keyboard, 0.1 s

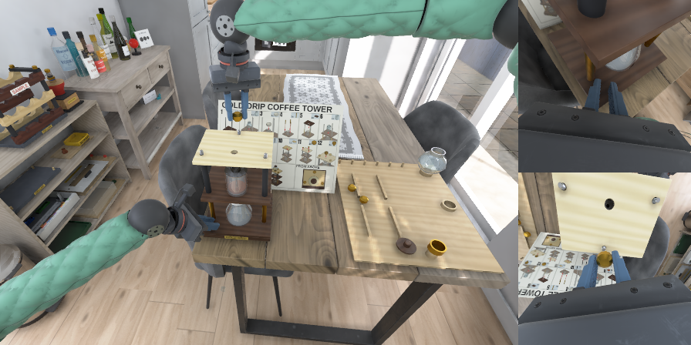R -55 320 592, 0 100 0, -96 0 -27, 27. L -136 608 467, 54 70 47, 65 0 -76, 16. Base. Camera 652, 0 66 75, 100 0 0

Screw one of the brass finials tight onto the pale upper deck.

R> f1 x6
